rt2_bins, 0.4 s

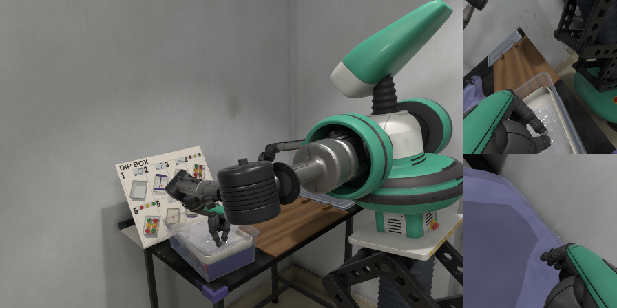R 745 -168 802, 2 1 -100, 94 34 2, 96, tips 16 -9 123, 21 106 124, 4 107 125, -12 107 122, -28 103 103. L 339 353 877, -2 0 -100, 3 100 0, 0, tips 15 -39 125, 17 -52 126, 7 -45 63, -10 -43 56, -22 -42 51. Base. Camera -325 865 1341, 74 -63 -24, -66 -75 -5

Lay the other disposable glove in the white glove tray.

0 128 128 128 128 128 128 0 127 128 128 128 128 128 128 128 128 128 128 128 128 128 128 128 128 128 128 128 128 207 125 157 135 124 97 135 128 128 133 128 129 132 128 129 133 128 128 128
